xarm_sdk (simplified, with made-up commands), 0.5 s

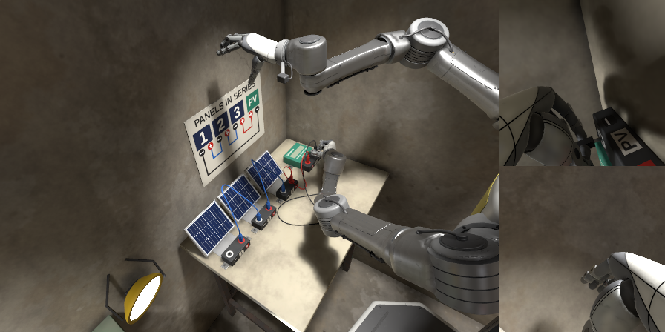R 787 160 595, 73 17 -66, 61 28 74, 104, tips 9 -10 133, 25 112 135, 7 113 135, -11 113 131. L 776 -226 62, 92 1 -39, -1 100 0, 0, tips 18 -39 122, 21 -62 124, 7 -48 68, -11 -47 60. Base. Camera 124 628 915, 61 -43 -66, -64 -76 -10
right.set_servo_cartesian([787.2, 160.4, 594.6, 131.8, 5.7, 108.4])
right.set_gripper_position(850)
right.move_thumb(8.8, -10.0, 133.1)
right.move_index(24.9, 112.3, 134.9)
right.move_middle(6.5, 112.7, 135.3)
right.move_ring(-11.4, 113.1, 131.3)
left.set_servo_cartesian([776.3, -225.7, 61.8, -179.6, 67.2, -179.0])
left.set_gripper_position(0)
left.move_thumb(17.9, -39.5, 122.1)
left.move_index(20.5, -62.1, 124.1)
left.move_middle(7.3, -48.5, 68.0)
left.move_ring(-11.1, -46.6, 60.3)
base.move(0.0, 0.0, 0.0)

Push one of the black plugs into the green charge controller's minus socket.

right.set_servo_cartesian([786.7, 161.2, 594.9, 131.9, 5.7, 108.4])
right.move_thumb(8.8, -9.9, 133.1)
right.move_index(24.9, 112.2, 134.9)
right.move_ring(-11.4, 113.0, 131.4)
left.set_servo_cartesian([775.8, -225.0, 44.4, -179.8, 67.0, -179.2])
left.set_gripper_position(4)
left.move_thumb(22.9, -75.6, 100.1)
left.move_index(26.5, -28.8, 97.8)
left.move_middle(7.3, -48.5, 67.4)
left.move_ring(-11.1, -46.8, 59.5)
base.move(0.0, 0.1, 0.0)
